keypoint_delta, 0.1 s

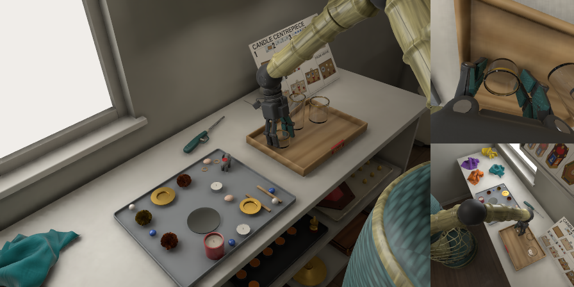R 163 842 1106, 15 97 -19, 76 0 65, 68. Base. Camera 876, -5 61 79, 100 8 0

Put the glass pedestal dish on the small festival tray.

R500500500497500497504500502 B500500500
